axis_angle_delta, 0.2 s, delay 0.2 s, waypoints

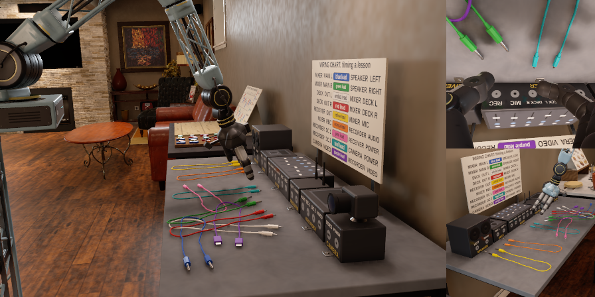R 769 -80 106, 37 5 -93, 12 99 10, 59, tips 0 -51 176, 30 123 159, 0 32 161, -30 123 159. Camera 285 -1398 469, 29 94 -20, 95 -30 -3

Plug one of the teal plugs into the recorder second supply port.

position: 3.6 4.1 -4.6; rotation: 0.05 -0.94 -0.33 4.2; gripper: 3.3; thumb: 0.0 1.9 -1.7; index: 0.0 0.2 -0.2; middle: 0.0 -1.1 0.0; ring: 0.0 0.2 -0.2
